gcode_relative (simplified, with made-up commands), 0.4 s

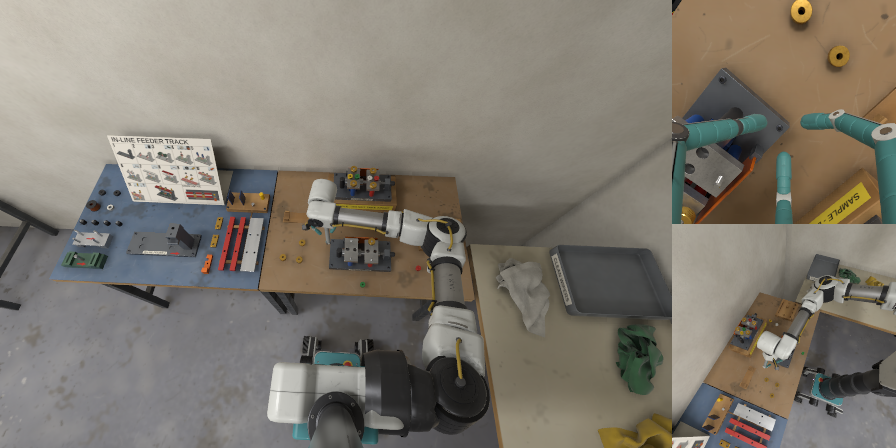R 532 64 110, 0 0 -100, 98 22 0, 38, tips 0 -26 199, 22 13 200, -22 13 199. Base. Camera 41 -3 1172, 45 3 -89, 5 -100 0

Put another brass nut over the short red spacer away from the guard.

G91 G1 X3.9 Y75.1 Z-55.9 A-0.1 B0.1 C31.9 S38.6
